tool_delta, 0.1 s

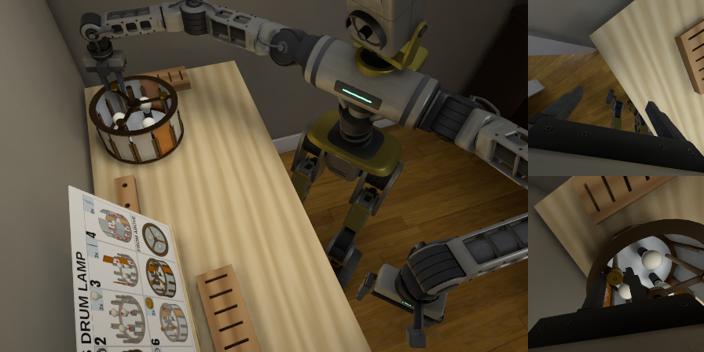R -454 812 924, 0 100 0, 100 0 7, 35. L 274 727 206, -1 100 0, -90 -1 45, 110. Base. Camera 969, 3 81 58, 100 -4 0

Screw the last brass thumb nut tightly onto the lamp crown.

R500500500500500461500 L500500500 B500500500
